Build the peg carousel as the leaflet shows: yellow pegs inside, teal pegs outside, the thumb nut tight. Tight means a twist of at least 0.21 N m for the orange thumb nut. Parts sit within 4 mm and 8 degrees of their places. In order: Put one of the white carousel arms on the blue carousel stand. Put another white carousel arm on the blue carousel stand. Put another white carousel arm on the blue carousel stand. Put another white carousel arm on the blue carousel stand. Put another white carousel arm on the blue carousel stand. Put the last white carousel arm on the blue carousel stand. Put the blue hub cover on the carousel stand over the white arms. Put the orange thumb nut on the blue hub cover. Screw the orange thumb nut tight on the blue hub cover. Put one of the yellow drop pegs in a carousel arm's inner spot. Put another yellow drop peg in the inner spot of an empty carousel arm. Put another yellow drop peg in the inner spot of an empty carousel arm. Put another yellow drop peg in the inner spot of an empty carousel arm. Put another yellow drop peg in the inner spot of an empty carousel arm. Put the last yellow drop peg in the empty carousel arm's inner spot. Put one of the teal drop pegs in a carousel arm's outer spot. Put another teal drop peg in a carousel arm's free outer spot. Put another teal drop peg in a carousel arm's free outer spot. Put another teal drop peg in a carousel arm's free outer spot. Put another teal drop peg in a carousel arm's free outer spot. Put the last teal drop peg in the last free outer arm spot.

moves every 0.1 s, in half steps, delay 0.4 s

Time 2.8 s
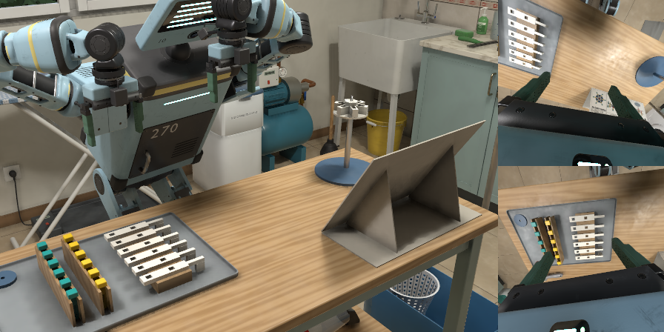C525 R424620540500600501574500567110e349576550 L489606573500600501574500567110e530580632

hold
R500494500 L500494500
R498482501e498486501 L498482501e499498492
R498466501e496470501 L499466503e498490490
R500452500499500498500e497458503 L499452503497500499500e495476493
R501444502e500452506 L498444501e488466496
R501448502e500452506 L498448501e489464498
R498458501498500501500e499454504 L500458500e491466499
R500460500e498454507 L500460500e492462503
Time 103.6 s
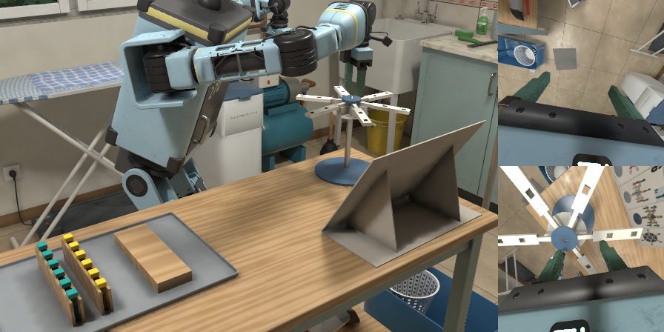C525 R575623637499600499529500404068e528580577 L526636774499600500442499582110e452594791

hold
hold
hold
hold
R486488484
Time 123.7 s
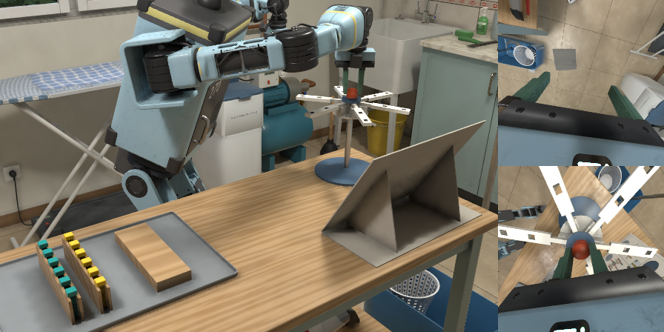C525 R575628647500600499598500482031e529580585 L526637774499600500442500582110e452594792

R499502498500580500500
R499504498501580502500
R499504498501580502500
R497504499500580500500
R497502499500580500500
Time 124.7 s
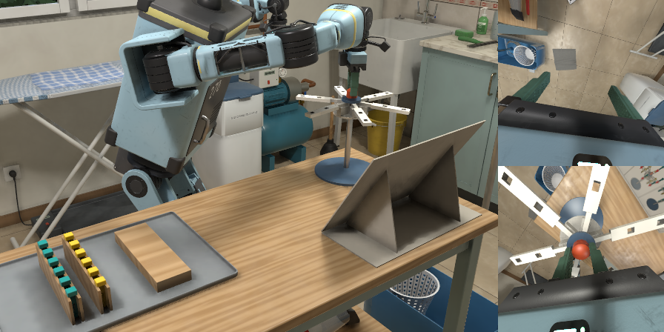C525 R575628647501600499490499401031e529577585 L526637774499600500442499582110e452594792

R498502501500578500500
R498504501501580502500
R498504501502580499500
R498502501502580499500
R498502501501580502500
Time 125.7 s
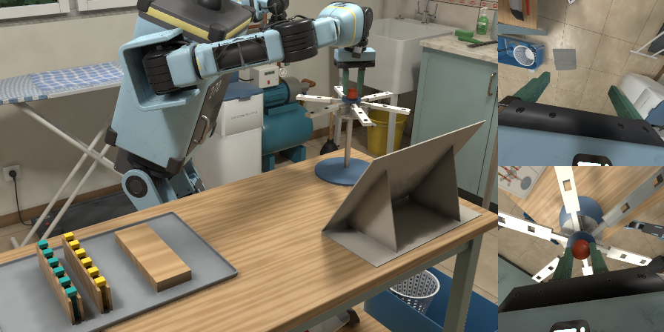C525 R575628647500600499400500508031e528574586 L526636774499600500442499582110e452594792

hold
R498502501500500500514
R500502500500500500510
R500502500
hold
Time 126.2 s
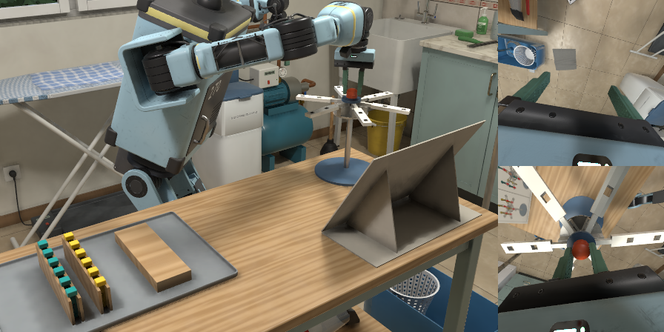C525 R575628647500600499404500527031e528573586 L525636774499600500442500582110e452594792

R500502500
R500508500
R500512500500492500500
R500508500500470500500
R500502500500444500500
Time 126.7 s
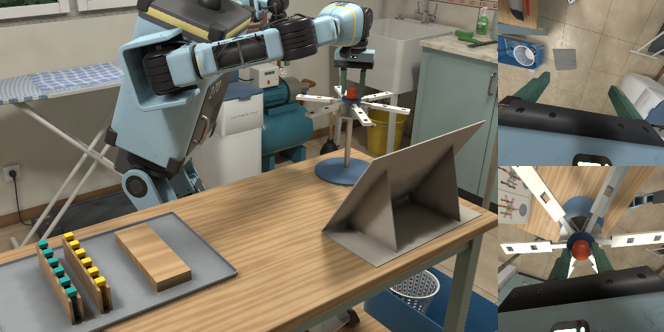C525 R575629647500600499404500527041e528574586 L525636774499600500442500582110e452594792

R500500500500418500500
R500500500500400500500
R500500500500392500500
R500500500500392500500
R500500500499392498500
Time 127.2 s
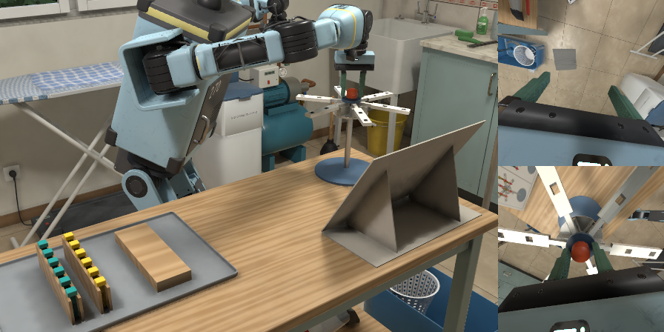C525 R575630647500600499402500479041e528576585 L525636774499600500442500582110e452594792

R500500500499390498500
R500500500500392500500
R500500500500392500500
R500500500500392500500
R500502500500390500500
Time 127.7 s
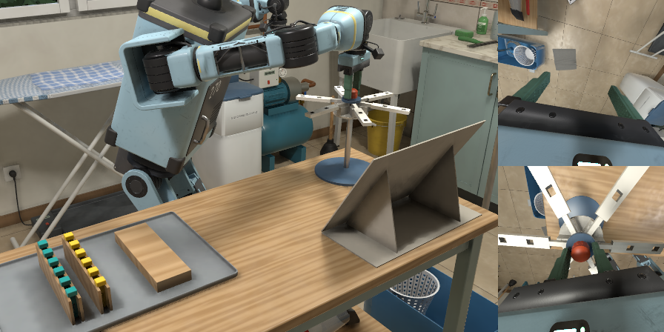C525 R575630647500600499457499410041e529578585 L526636774499600500442500582110e452594792

R500502500500392500500
R500500500499392498500
R500500500499392498500
R500500500500392500500
R500500500500392500500
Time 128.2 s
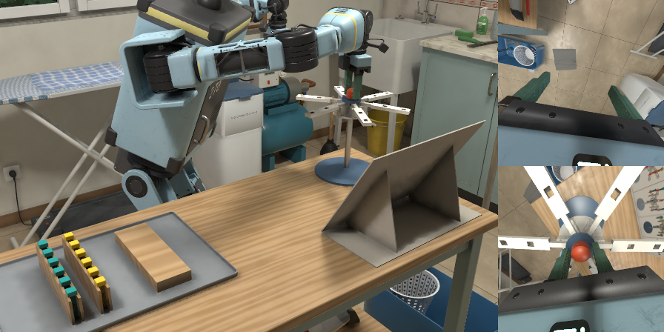C525 R575630647500600500554500416041e529581585 L526636774499600500442500582110e452594792

R500500500500392500500
R500500500500392500500
R500500500500392500500
R500500500499390498500
R500500500499392498500
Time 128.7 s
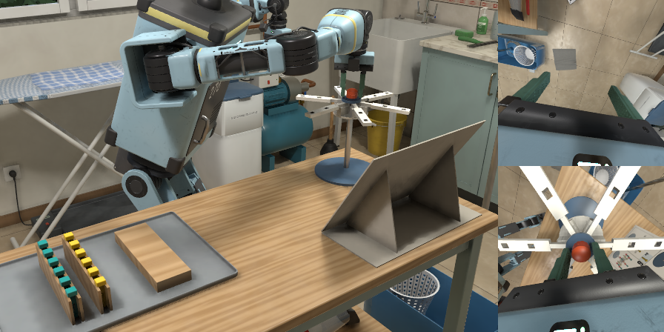C525 R575630647500600500600500500041e529582585 L526636774499600500442500582110e452594792

R500500500498392501500
R500500500498392501500
R500500500500390500500
R500500500500392500500
R502502499500392500500
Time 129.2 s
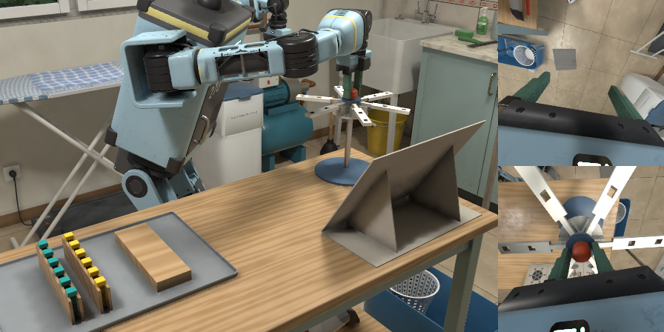C525 R575630647500600499553501585041e529583585 L525636774499600500442500582110e452594792

R500502500500398500482
R500500500500416500500
R499498498500446500500
R499498498500498500500
R500500500500546500500
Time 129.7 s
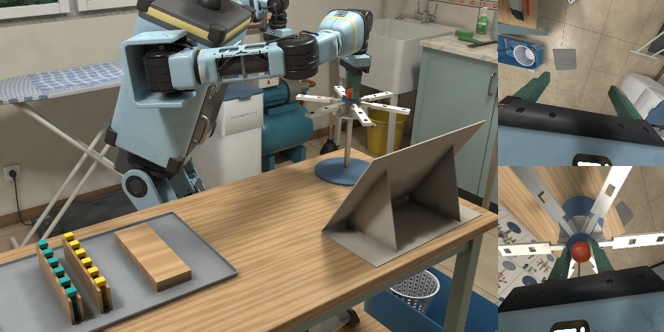C525 R575630647500600500458500591032e530585585 L526637774499600500442499582110e452594792

R500500500500582500500
R500500500500602500500
R499500498500608500500
R499500498500608500500
R499500498500610500500
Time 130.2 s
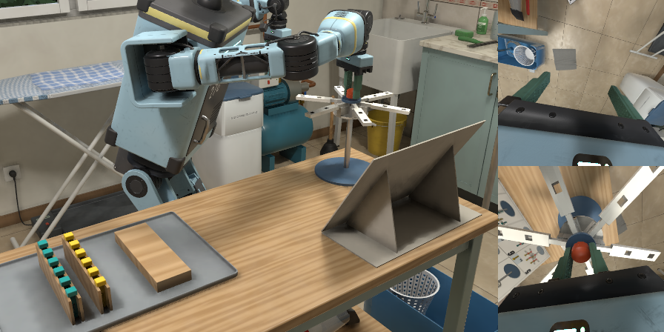C525 R575630647500600500467500594031e530584585 L525636774499600500442500582110e452594792

R499500498500610500500
R499500498501610502500
R499500498500608500500
R499500498500610500500
R499500498500608500500e497488497
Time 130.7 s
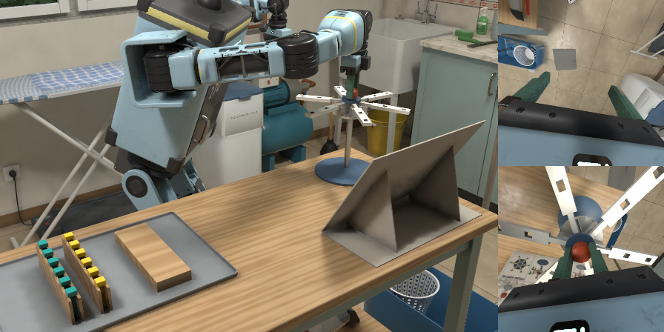C525 R575630647500600499563500578031e530584585 L526637774499600500442500582110e452594792

R499500498500608500500
R499500498500610500500
R499500498500610500500
R499500498500610500500
R499498498502608499500
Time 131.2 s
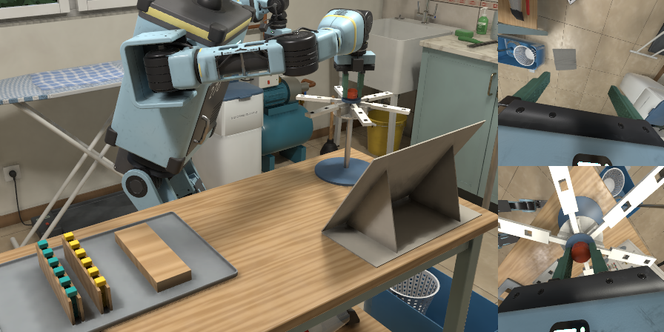C525 R575630647500600499598500478031e529582585 L526637774499600500442500582110e452594792

R499498498502610499500
R499498498500610500500
R499498498500610500500
R497498499500610500500
R498498501500608500500
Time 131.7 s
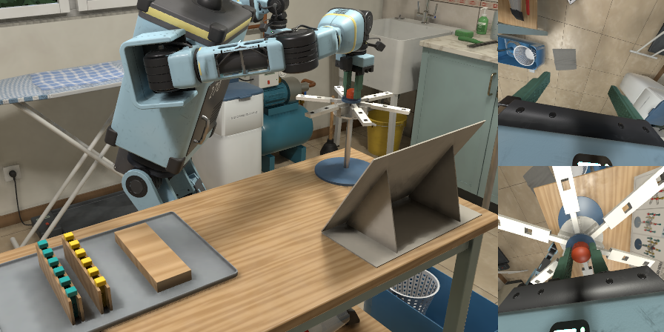C525 R576630647500600499533499405031e529580585 L526637774499600500442499582110e452594792

R498498501502608499500
R498498501502608499500
R498498501502610499500
R498498501502610499500
R498498501502608499500
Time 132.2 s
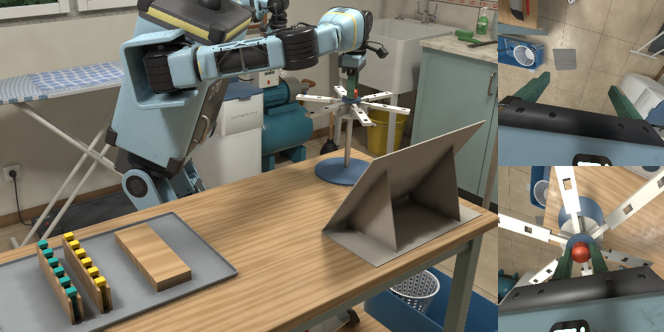C525 R575630647500600499437499422031e529579585 L526637774499600500442499582110e452594792

R498498501502602499500e497484499
R500498500502584499500
R500498500502562499500
R500498500502532499500
hold
